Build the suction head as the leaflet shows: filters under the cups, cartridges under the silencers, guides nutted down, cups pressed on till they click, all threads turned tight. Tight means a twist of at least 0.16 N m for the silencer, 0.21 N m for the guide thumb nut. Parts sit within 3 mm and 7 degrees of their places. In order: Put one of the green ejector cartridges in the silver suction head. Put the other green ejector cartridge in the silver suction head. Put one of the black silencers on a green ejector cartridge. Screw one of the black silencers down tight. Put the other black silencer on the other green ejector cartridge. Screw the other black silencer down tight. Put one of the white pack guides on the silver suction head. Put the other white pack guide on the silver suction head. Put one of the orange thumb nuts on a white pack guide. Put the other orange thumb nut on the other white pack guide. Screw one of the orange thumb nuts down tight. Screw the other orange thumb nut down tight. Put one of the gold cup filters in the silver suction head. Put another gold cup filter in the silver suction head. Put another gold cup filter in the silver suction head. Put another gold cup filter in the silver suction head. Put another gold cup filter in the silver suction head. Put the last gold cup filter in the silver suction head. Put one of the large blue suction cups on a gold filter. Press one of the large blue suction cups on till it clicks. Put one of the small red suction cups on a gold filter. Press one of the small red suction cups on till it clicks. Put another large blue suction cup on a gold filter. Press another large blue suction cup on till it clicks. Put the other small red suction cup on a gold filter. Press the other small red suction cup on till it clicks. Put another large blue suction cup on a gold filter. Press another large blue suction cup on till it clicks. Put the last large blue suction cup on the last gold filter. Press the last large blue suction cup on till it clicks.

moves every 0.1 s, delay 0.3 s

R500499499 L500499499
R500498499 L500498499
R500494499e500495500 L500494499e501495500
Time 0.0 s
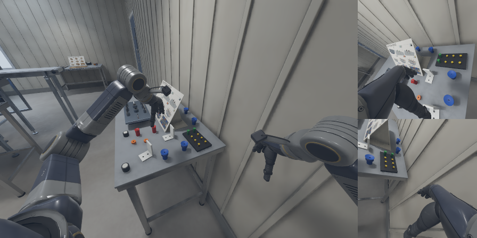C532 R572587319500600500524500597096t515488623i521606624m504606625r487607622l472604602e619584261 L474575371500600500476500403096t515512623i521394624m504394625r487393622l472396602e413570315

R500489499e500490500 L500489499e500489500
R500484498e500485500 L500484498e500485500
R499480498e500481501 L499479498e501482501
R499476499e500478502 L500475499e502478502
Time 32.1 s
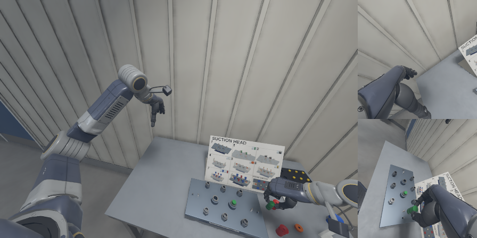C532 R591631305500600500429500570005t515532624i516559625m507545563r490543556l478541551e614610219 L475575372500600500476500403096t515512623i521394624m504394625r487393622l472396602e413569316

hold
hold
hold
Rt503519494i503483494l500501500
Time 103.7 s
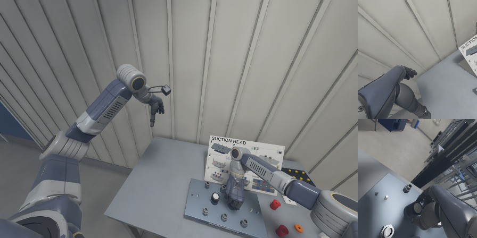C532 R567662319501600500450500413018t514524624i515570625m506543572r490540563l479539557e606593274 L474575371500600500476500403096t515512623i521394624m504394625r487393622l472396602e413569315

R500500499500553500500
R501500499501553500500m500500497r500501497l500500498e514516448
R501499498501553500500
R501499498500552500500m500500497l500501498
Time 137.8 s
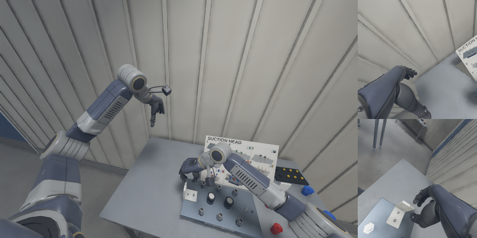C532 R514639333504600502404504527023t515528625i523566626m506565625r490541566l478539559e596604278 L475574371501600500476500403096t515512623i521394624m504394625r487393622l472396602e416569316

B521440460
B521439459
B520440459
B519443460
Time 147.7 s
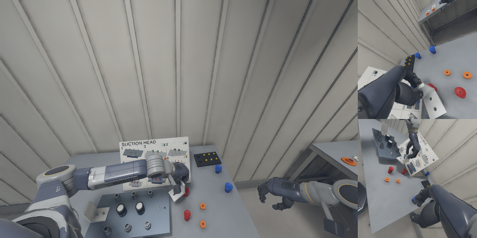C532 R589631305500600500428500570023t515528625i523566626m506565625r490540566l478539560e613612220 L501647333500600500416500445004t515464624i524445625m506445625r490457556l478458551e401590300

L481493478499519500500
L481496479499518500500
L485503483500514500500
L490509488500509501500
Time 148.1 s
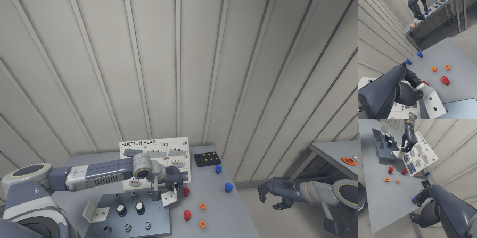C532 R589631305500600500428500570023t515528625i523566626m506565625r490540566l478539560e613612220 L494644324501600500405501467004t515464624i524445625m506445625r490457556l478458551e394583296

L496508493500505501500
hold
L500499499499500500500
hold
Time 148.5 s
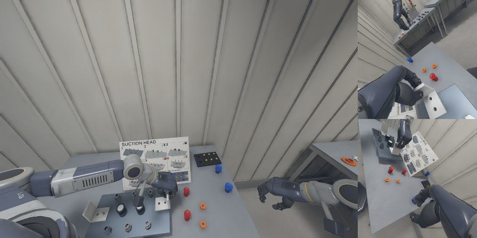C532 R589631306500600500428500570023t515528625i523566626m506565625r490540566l478539560e613612221 L487645317500600500401500489004t515464624i524445625m506445625r490457556l478458551e390581290

hold
L500504500499500502500e504497508
L501508501498500503500
L501505501499500503500
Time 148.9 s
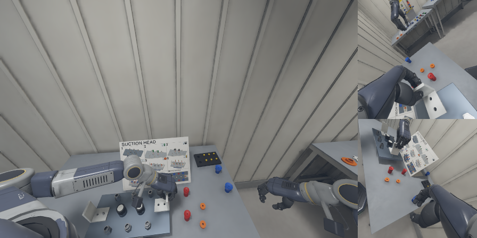C532 R589631306500600500428500570023t515528625i523566626m506565625r490540566l478539560e613612220 L487646317500600499401500489004t515464624i524445625m506445625r490457556l478458551e390581290

L500501500500500501500
hold
hold
hold
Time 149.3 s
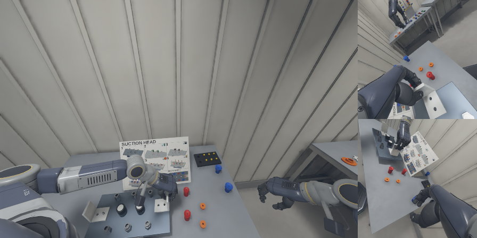C532 R589630306500600500428500570023t515528625i523566626m506565625r490540566l478539560e613612220 L487648317497600497401496489004t515464624i524445625m506445625r490457556l478458551e391580293

hold
hold
L501500499
hold
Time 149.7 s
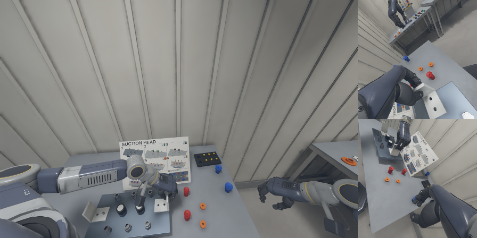C532 R589630306500600500428500570023t515528625i523566626m506565625r490540566l478539560e613612220 L487648317497600497401497490004t515464624i524445625m506445625r490457556l478458551e391581293

hold
hold
L499500499
L499500500499500501500
L500501500
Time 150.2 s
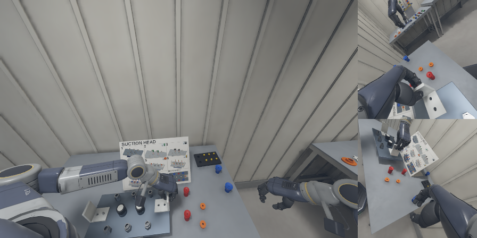C532 R589630306500600500428500570023t515528625i523566626m506565625r490540566l478539560e613612220 L488648317497600497401497490004t515464624i524445625m506445625r490457556l478458551e392581293

L500503499
L499505499
L499505499
L500504499
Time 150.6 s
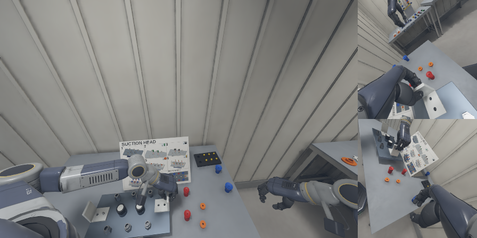C532 R589630306500600500428500570023t515528625i523566626m506565625r490540566l478539560e613612220 L488649317496600496401496490004t515464624i524445625m506445625r490457556l478458551e392581294

L500504499
L500505499
L499505499
L499505499
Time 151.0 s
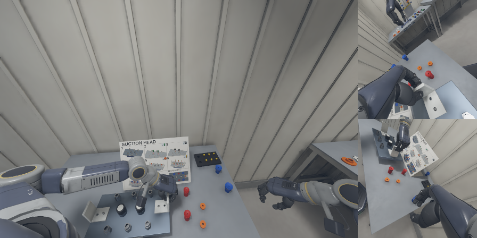C532 R589630306500600500428500570023t515528625i523566626m506565625r490540566l478539560e613612220 L488651317496600496401496490004t515464624i524445625m506445625r490457556l478458551e392582293

L499504499
L500504499
L500505499
L500504498
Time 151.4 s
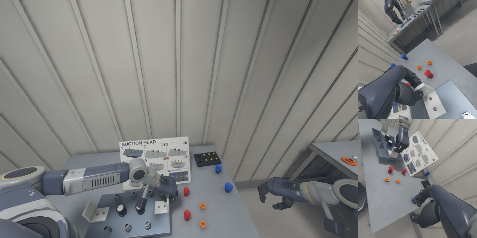C532 R589630306500600500428500570023t515528625i523566626m506565625r490540566l478539560e613612220 L487654317496600496401496490004t515464624i524445625m506445625r490457556l478458551e393584293

hold
hold
Lt501490497i499505498m500504498
Lt500497499i500502499m500501499
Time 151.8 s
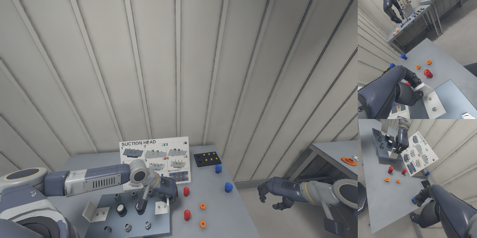C532 R589630306500600500428500570023t515528625i523566626m506565625r490540566l478539560e613612220 L488655317496600496401496490004t515464624i524445625m506445625r490457556l478458551e393585293

Lt500501500i500499500m500499500
L499499499t500502500i500498500m500498500
L499492499500501500500t500503500i500497500m500497500
L500482499t500504500i500496500m500496500e499489503
L503469498t500506500i500492500m500492500r500502504l501502502e498482505
L509461496t500504500r500501503l500501503e502479510
L521467492t500502500i499496500r500502507l501502506e511483520
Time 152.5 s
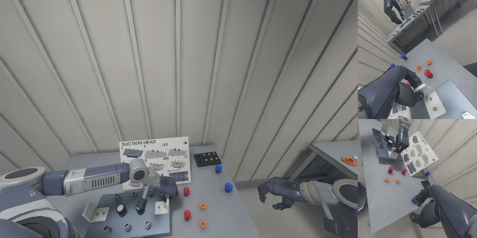C532 R589630306500600500428500570023t515528625i523566626m506565625r490540566l478539560e613612220 L488651317496600496401496490012t515468624i524441625m506441625r490457556l478458551e392583293

L531479489r500500504
L529492490r500500504l500500503
L521499493r500500502l500500502
L511501496r500500502
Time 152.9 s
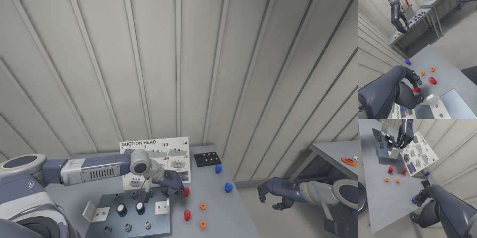C532 R589630306500600500428500570023t515528625i523566626m506565625r490540566l478539560e613612221 L496638315496600496401496490022t515472624i524435625m506435625r490459562l479461557e397576301

hold
Lr500501501l501500501
R499499499 Lr500501501
hold
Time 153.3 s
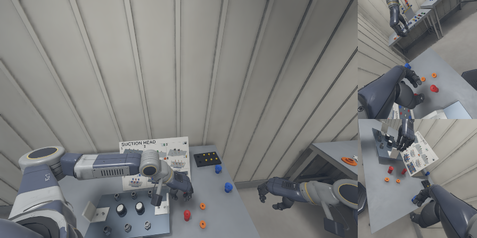C532 R589631305500600500428500570023t515528625i523566626m506565625r490540566l478539560e613612220 L502638313496600496401495490022t515472624i523435625m506434625r490459565l478461559e401577306

Lt500504501i500494502m500504498
Lt499516502i498481503m499516486
Lt500530501i496469501m499523467
Lt500534498i496468497m500516457
Lt501524496i494479495m501506470
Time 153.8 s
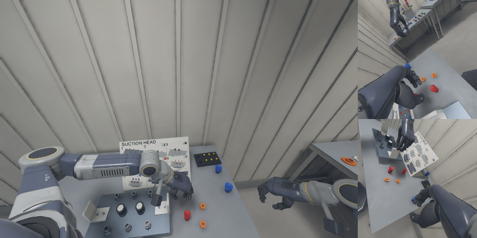C532 R589630306500600500428500570023t515528625i523566626m506565625r490540566l478539560e613612220 L502638313496600496401496490025t515474625i523431627m506437623r490460566l479461560e401577306

Lt500512497i495491497m501500486
Lm500500495
Lm500499496
Lt500494501i500503501
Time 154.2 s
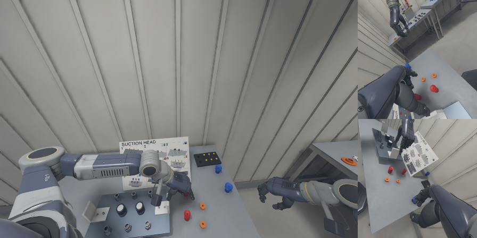C532 R589630306500600500428500570023t515528625i523566626m506565625r490540566l478539560e613612220 L502638313496600496401496490067t515510624i517397625m506458579r490460566l479461560e401577306

L504506497500504499500t500484502i500511502
L511515495500509499500t500484501i500511501
L516522494500514499500t500488500i500512500
L519527493501517499500t500490500i500510500
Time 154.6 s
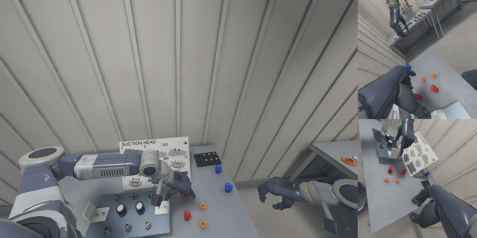C532 R589630306500600500428500570023t515528625i523566626m506565625r490540566l478539560e613612220 L502638313496600497400496491066t515508624i515397625m506457574r490460566l479461560e402578306

L521529492501518498500t500488500i500512500e526518513
L521529492500519498500t500494500i500512500e528519512
L521529492500519499500t500497500i500504500e530520511
L521529492501519499500t500498500i500504500e531521509
